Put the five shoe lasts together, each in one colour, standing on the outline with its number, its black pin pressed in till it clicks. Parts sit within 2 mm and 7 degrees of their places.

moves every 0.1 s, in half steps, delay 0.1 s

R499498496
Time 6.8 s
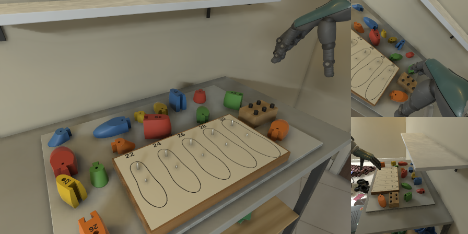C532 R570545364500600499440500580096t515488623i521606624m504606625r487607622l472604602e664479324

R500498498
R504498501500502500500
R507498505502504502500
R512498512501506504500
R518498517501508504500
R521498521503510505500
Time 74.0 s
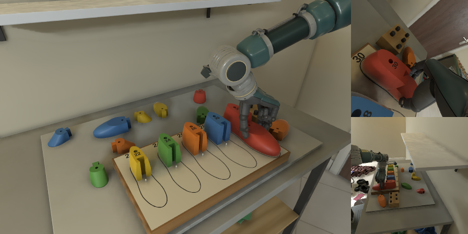C532 R555592368511598482585501552052t515512625i524579626m506579625r490543556l478542551e602511370

R501498496t500499500i500502500m500502500
R501490496t500498500i500503500m500503500
R496470497500498500500t500493500i500507500m500508500r500498504l500499503
R490450499500496500500t500491499i500510499m500510500e504476486
R473436502500490498500t500494500m500506500r500498507l501498506
R452434507500480498500r500500504
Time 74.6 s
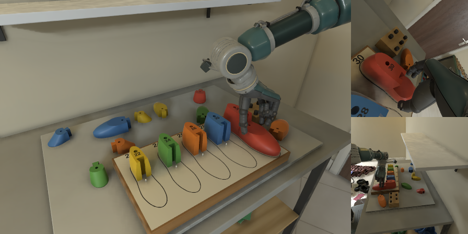C532 R554587368511598482584501554068t515505625i524587626m506588625r490542559l478541553e603509369

R419452513498468498500r500500504l500500503
R394474519496458497500t500501500l500500502
R379494523497454495500r500500502
R376506522499452496500e396502491
R374514522498450498500r500499501l501500501e399508487
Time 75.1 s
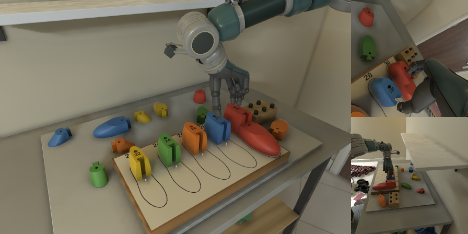C532 R532576373519597484564500577073t515503625i524591625m506590625r490541564l478539558e584503366

R374518522498450498500r500499501e403518486
R374522522500450498500e408526483
R373522524500450498500e412530479
R375524524500450498500
R376526522500450498500e425558487
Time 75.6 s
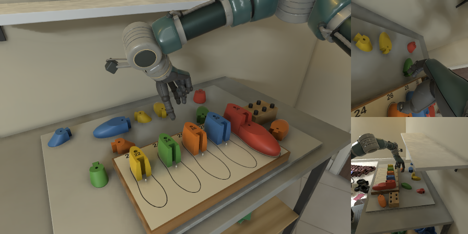C532 R498581380529596493523501597072t515503625i524591625m506590625r490540566l479539559e558508362

R377526523503450496500
R379528525503450496500
R382526521502452498500
R392526519502456498500
R421526515502466498500
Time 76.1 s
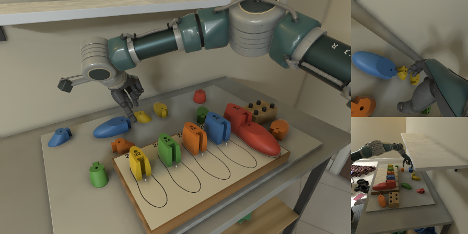C532 R465588388533594506478501598072t515503625i524591625m506590625r490540566l479539559e537523355

R450526511502478500500
R477516507504488503500
R494506501
hold
hold
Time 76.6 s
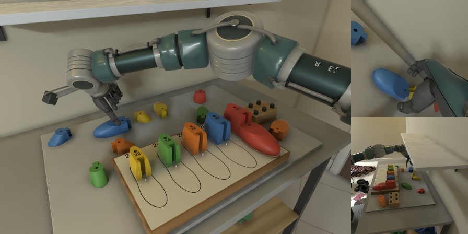C532 R452593391532594514460500592072t515503625i524591625m506590625r490540566l479539559e529531350

hold
hold
R501514496t500504500i500493500m500495500e496520501
R501528496e497536506
R502534498t500504500i500494500m500495500e497536506
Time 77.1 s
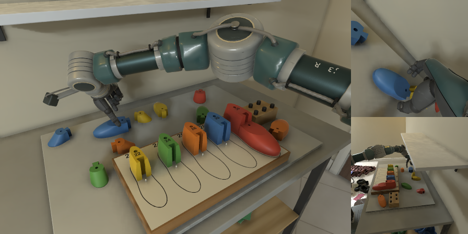C532 R452595390532594514460500592067t515505625i524587625m506588625r490540566l479539559e529532351

R502528498t500504500i500494500m500495500e497530504
R501518496t500504500i500494500m500495500e496526501
R501510496t500504500i500495500m500495500
R502506498t500504500i500501500m500495500
Rt500504500i500502500m500495500
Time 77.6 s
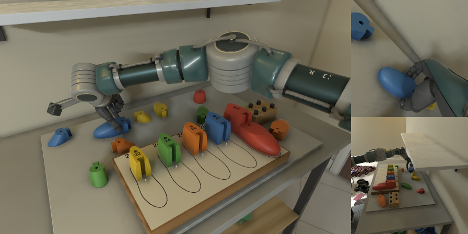C532 R452601390531594514460500592053t515511625i524579625m506580625r490540566l479539559e529538352

Rt500504500m500495500
Rt500504500m500495500
Rt500506499i499496500m500497499
Rt501518497i499490499m500492497r500500498l500500498
Rt502529493i499485498m500487495r500500497
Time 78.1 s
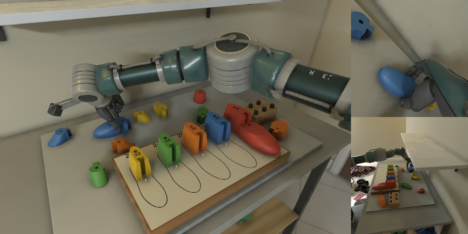C532 R452601391531594514460500592049t515514624i524579625m506576625r490540566l479539559e529539352

Rt502531493i499486498m499485495l500500497
Rt502532492i499484497m499483495r500500497
Rr500500497l501501498
Rr500500497l501501498
R503496496r500500497l500501498
hold
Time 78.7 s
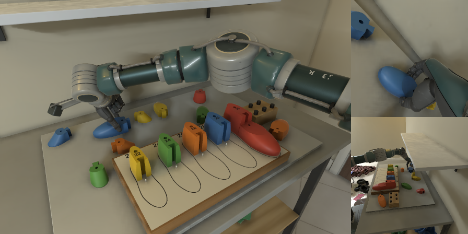C532 R452601391531594514460500592046t515516624i524578625m506575625r491540560l479540555e529539352

Rr499501497l500500498
R500498498
Rl500501498
R505490495498498500500
R513476492498492500500r500502499l500501499
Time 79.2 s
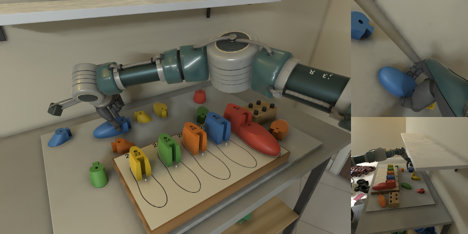C532 R452601390531594514460500592046t515516624i524578625m506575625r490541557l478541552e530538352

R526464490498484500500
R541460482496476497500
R558458474494466497500
R573456468492458497500
R584452466492452497500e612456552
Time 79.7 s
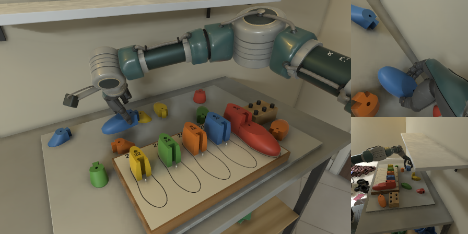C532 R463591386529594517441504581046t515516624i524578625m506575625r490543556l478542551e543529362

R584450462492450497500e615462543
R584454462493448495500e612476534
R584458462493448493500e611484526
R584460464493450493500e607488517
R584466462495450491500e603496513
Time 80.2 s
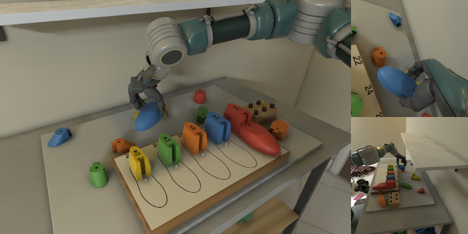C532 R486579377523594525411510545046t515516624i524578625m506575625r490543556l478542551e574520373

R584474462497448492500e602506509
R584482462497448492500e600514504
R586488462497450492500e597516498
R589494460499450492500e596518492
R589496460501448492500
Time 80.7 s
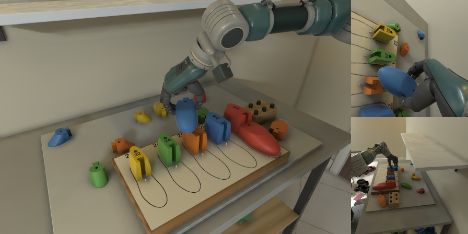C532 R509574367516593532401517499046t515516624i524578625m506575625r490543556l478542551e602522374

R591498461501448492500
R588500462501450492500
R582500465501454492500
R567504471501462492500
R546510478501474494500
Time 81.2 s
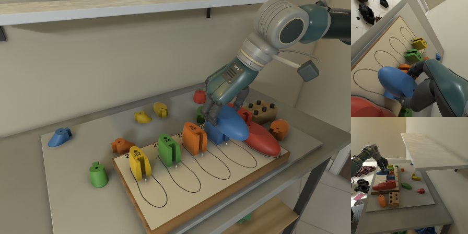C532 R532574358505592540413524457046t515516624i524578625m506575625r490543556l478542551e626530369

R526512486500486498500
R511506494500494498500
hold
hold
hold
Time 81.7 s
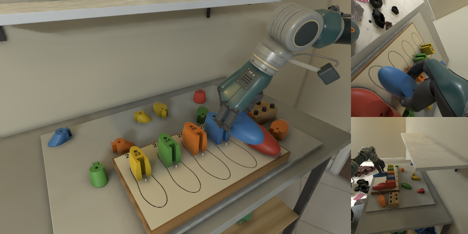C532 R536576356503591541418525449046t515516624i524578625m506575625r490543556l478542551e632533366

hold
R498504498498500500500
R498510498496500499500
R498510498
R498506498
R496502497500502502500
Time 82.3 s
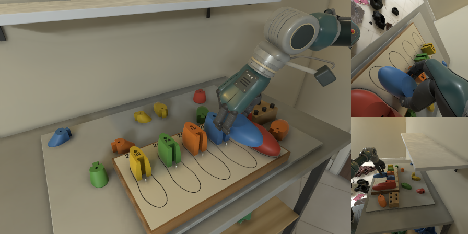C532 R536578356503592539418525449046t515516624i524578625m506575625r490543556l478542551e632534367

R497500495499502504500
R498498498497502510500
R500498498492504513500
R502500500492504513500
R502502500495502509500
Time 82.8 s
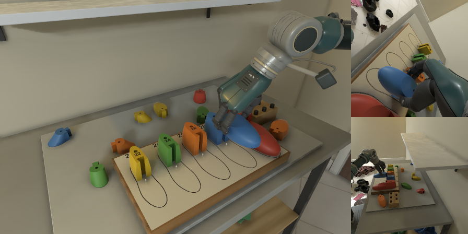C532 R536578356498594535415517450046t515516624i524578625m506575625r490543556l478542551e635536365

R502502500495498509500
R502502500495498509500
R506504501495498509500
R506504501495498507500
R504502499497498504500
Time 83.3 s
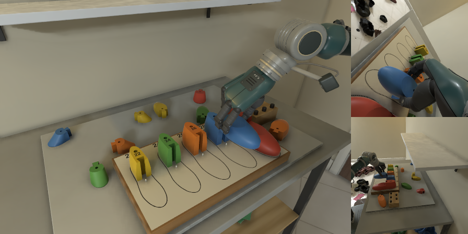C532 R536579357489595530414506449046t515516624i524578625m506575625r490543556l478542551e641540362

R500498498
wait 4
R499500496
hold
hold
Rt501532492m500484496
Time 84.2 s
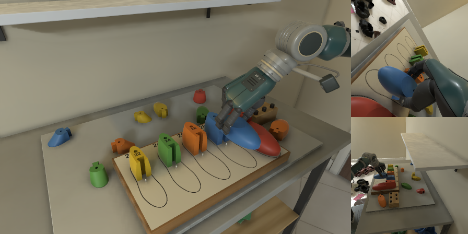C532 R536579357488595530415505448046t515516624i524578625m506575625r490543556l478542551e642541361

hold
hold
R502512498497500506500
R504526501495498509500
R504532501
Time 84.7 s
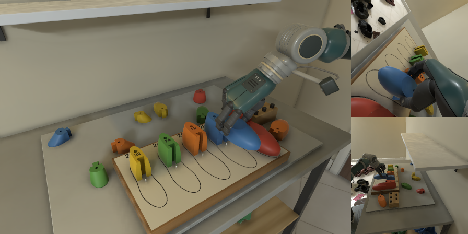C532 R537581357485595528414502448046t515516624i524577625m507575625r490543556l478542551e643541360

R500530498
R499532496
R499530496
R498524498
R500518498
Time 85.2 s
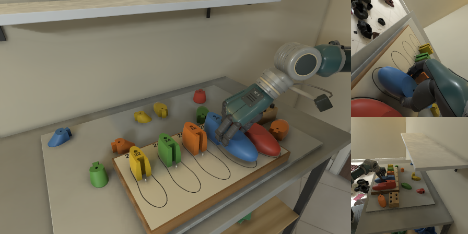C532 R537590357484595527415500448046t515516624i524577625m507575625r490543556l478542551e645544359

R500514498
R499510496
R499508496
hold
R500502498
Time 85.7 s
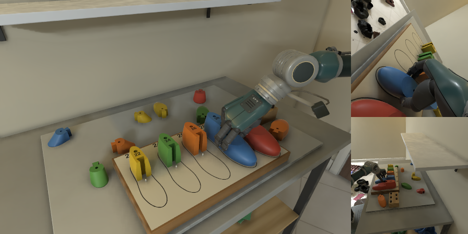C532 R537593357483595527415500448046t515516624i524577625m507575625r490543556l478542551e645544359

hold
Rt503532491i498484497
hold
Rt502525495i499488499m500488497
Rt501508499i500496500m500496499
Rt500499500i500501500m500501500
R500500498t500499500i500501500m500501500
Rt500499500i500502500m500502500
R498496498t500499500i500502500m500502500
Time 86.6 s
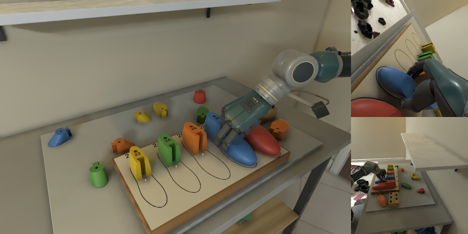C532 R537593357483595527415500447050t515513624i524579625m507577625r490543556l478542551e645544359

R499494496500500500500t500495500i500506500m500506500r500499501l500499501
R501488496t500491500i500510500m500510500r500497503l500500503
R501480496t500493500i500507500r500498506l500499504
R500468498t500497500i500502500
R498454498r500500503l501498504
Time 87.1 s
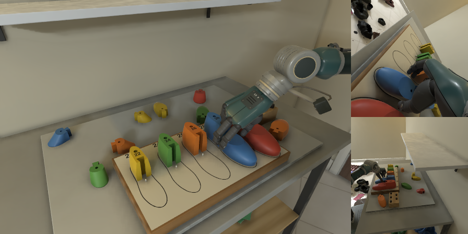C532 R537590357484595527415500447068t514505624i524588625m507587626r490540561l478541555e645544359

R499440496r500500502
R499432496r500500502l501499503
R500430498r500500502
R500432498r500500502l500500502e496482501
R501444496r500500502l500500501e496482501
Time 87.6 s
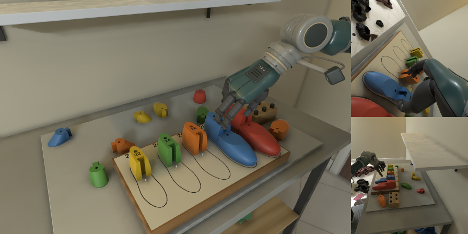C532 R537573357484595527415500447068t514505624i524588625m507588625r490540564l479539559e644542360

R499460496
R498480498
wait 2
R501500496
hold
R506502503500504500500
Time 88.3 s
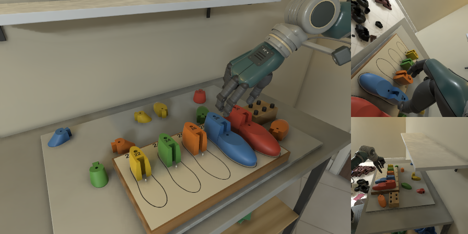C532 R537566357484595527415500448068t514505624i524588625m507588625r490540566l479539560e642538360

R522506517500516498500
R543512537501532494500
R566518550501546492500
R581524558499560492500
R592530562497572493500
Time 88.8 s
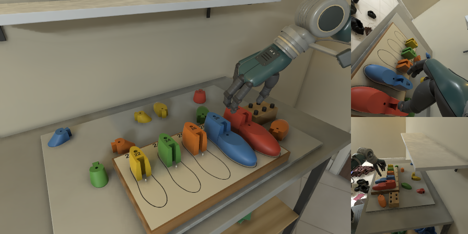C532 R546569365493595530406504467068t514505624i524588625m507588625r490540566l479539560e649543355

R595536556496576499500
R590538545493578503500e537596441
R580538536491574505500e519612452
R568544530491576509500e507616454
R554542518490564511500e502594456
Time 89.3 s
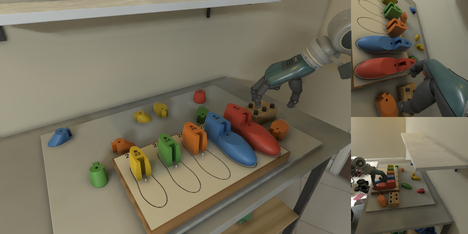C532 R570578378511597523405504531068t514505624i524588625m507588625r490540566l479539560e660560340

R531526507493542507500e502556470
R514512502497522504500e500530484
R504504501e499514492
hold
hold
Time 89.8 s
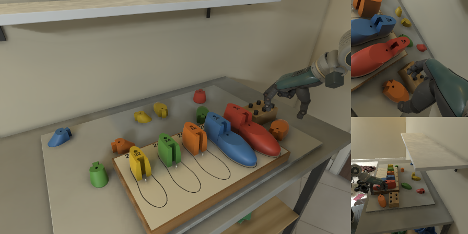C532 R578584381511598514421500562068t514505624i524588625m507588625r490540566l479539560e660574333

R498498498500500500500
R498504498t501503500i500497500m500497500
R498530500t501505500i500495500m500495500
R498556500i500495500m500495500e506526471
R500564498t500505500i500495500m500495500
R500558498502500500500t500504500i500495500m500495500
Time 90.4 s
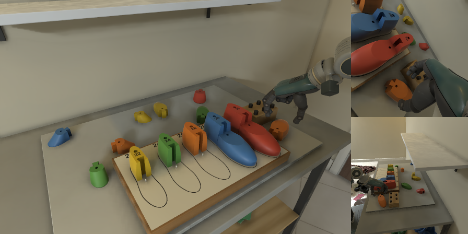C532 R578591381511599513421500562059t515509624i524583625m507584626r490540566l479539560e661576331

R498542498t500504500i500495500m500495500e514496476
R498524498t500504500i500495500m500495500e512486486
R498510498t500504500i500495500m500494500
Rt500504500i500495500m500494500
Rt499500500i500495500m500499500
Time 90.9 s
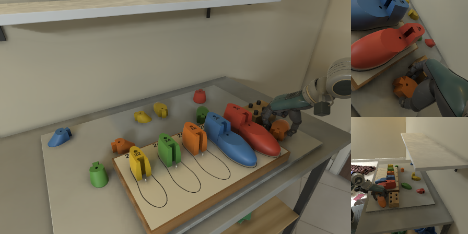C532 R578600381511598514421500562046t515515624i524575625m507576626r490540566l479539560e663576326

Ri500495500
Rt500506500i500498500m500496499
Rt502520497i499493498m499490497r500501498l500500498
Rt503531493i498488497m499486496r500500497l501500497
Rt503533491i498485496m499484495r500500497
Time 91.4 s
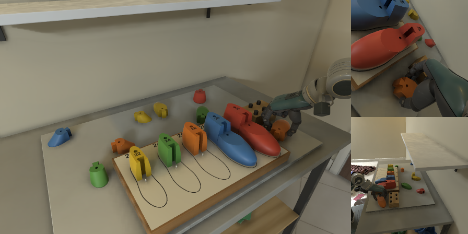C532 R578600381511598514421500562042t515516625i524572626m507574625r490540566l479539559e663576326

Rt503533491i498483496m500482494r500500497l501501497
Rr500500497
R498500500r500500497l500500498
Rr500500497l500500498
hold
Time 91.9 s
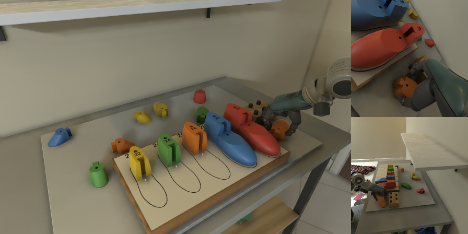C532 R578600381511598514421500562040t515517625i523571625m507573625r490540560l479540554e663576326

R500500500r500501497l500501498
hold
hold
R494482499498506500500r499501499l500501499
R488462498496514497500
R478450499497524495500e489442559
